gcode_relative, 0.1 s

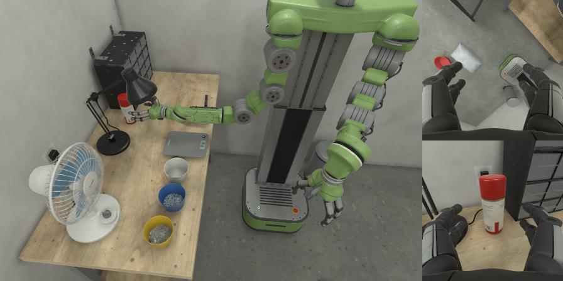R 47 -858 119, -27 -95 -16, -96 28 0, 108, tips 18 -62 147, 18 62 147, -18 62 147, -18 -62 147. L 609 -96 258, -1 -4 -100, -80 -60 3, 108, tips 18 62 147, 18 -62 147, -18 -62 147, -18 62 147. Camera 1029 -374 968, -68 -7 -73, -10 100 0

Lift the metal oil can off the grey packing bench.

T1 G91 G1 X-4.4 Y-14.3 Z-8.8 A0.0 B0.0 C0.0 S92.3
T1 M100 (thumb) 0.0 1.3 0.4
T1 M100 (index) 0.0 -3.5 0.4
T1 M100 (middle) 0.0 -3.5 0.4
T1 M100 (ring) 0.0 3.5 0.4
T2 G91 G1 X-0.1 Y-0.5 Z0.0 A0.0 B0.0 C0.0 S77.5
T2 M100 (index) 0.0 -0.2 -1.3
T2 M100 (middle) 0.0 -0.2 -1.3
T2 M100 (ring) 0.0 0.2 -1.3
